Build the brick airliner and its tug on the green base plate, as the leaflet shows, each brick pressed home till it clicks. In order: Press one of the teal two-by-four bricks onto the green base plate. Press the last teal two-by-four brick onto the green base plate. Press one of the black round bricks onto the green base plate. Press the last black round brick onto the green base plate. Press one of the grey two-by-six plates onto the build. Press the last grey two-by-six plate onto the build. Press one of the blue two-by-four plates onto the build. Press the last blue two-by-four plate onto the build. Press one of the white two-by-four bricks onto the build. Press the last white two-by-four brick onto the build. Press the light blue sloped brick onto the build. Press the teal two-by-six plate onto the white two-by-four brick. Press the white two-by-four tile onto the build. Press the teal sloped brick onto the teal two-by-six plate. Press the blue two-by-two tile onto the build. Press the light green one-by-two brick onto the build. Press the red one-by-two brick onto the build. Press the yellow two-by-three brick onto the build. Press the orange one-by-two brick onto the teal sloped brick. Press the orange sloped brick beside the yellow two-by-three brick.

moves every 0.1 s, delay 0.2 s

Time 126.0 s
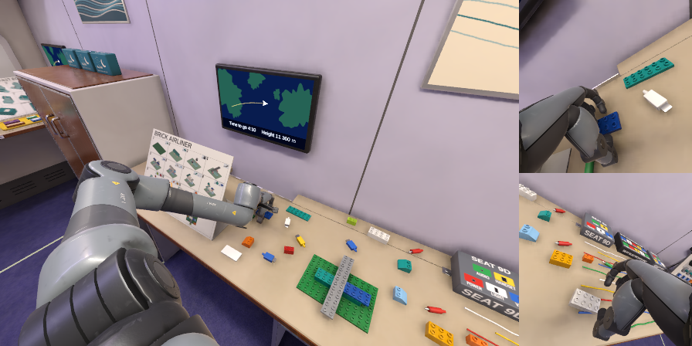C535 R609638269501600500588499548025t517517608i527575609m506543575r487540567e596599166 L503656402503600504467505406023t517481607i526427609m506456575r487459567e424568336 E545535

Li500505500
Lt500498501i500505500
Lt500497500i500505499
Lt500500501i500501499
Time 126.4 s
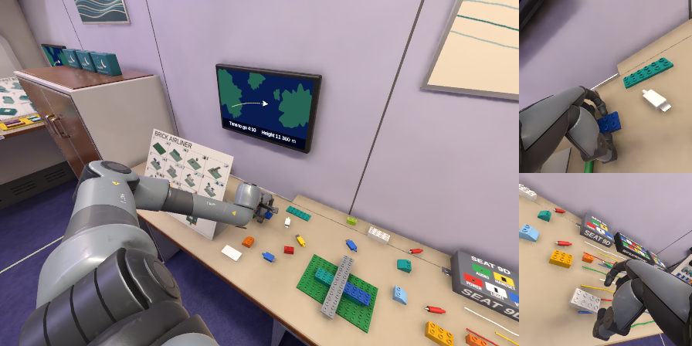C535 R609638269501600500588499548025t517517608i527575609m506543575r487540567e596599167 L503656402503600504467505406018t517478607i526432609m506456575r487459567e424568336 E545535

Lt500498500i500502499r500500499
Lt500497499i500503498m500500497r500500497
Li500503499
L499503501t500497500i499505499m500500497r500500497
L499501501t500497499m500500497r500500497
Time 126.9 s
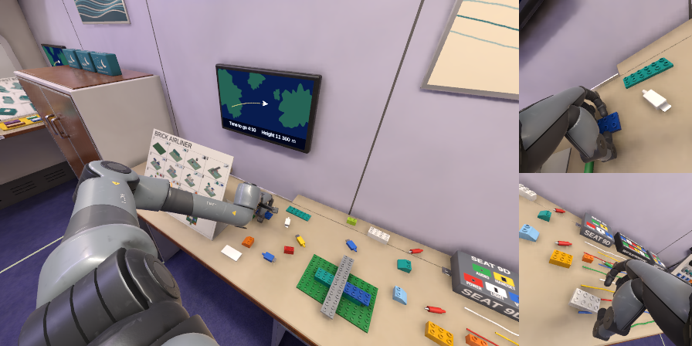C535 R609638269501600500588499548025t517517608i527575609m506543575r487540567e596599167 L503656402503600504467505406015t517477607i526434609m506456573r487459565e424568336 E545535

Lt500496499i499506498m500500497r500500497
L499500501t500495498i499507497m500500497r500500497
hold
L499499500t501495498m500500497r500499497
